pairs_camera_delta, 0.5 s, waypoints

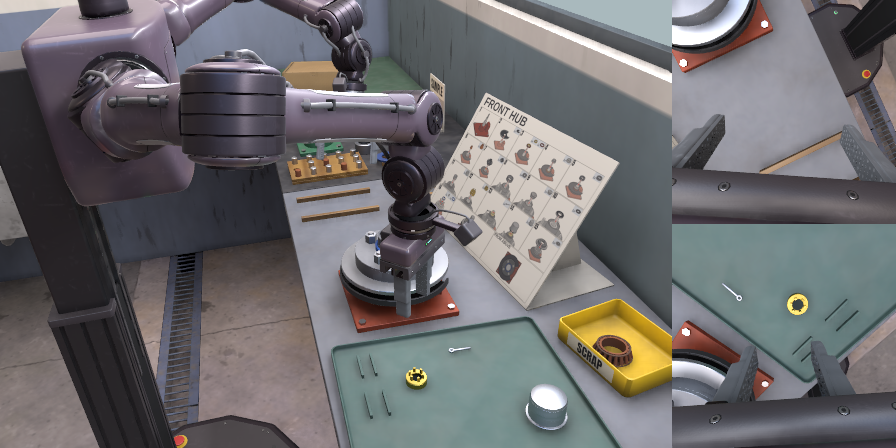R 117 111 899, 7 86 50, -57 45 -69, 50. L 22 -145 1276, -5 98 19, -94 -11 33, 110. Base. Camera 705, -7 -86 -50

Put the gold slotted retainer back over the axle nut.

R: position x=+7 y=+76 z=+12 rotation rx=-2.8 ry=-34.8 rz=-20.3 | L: position x=+0 y=+0 z=+0
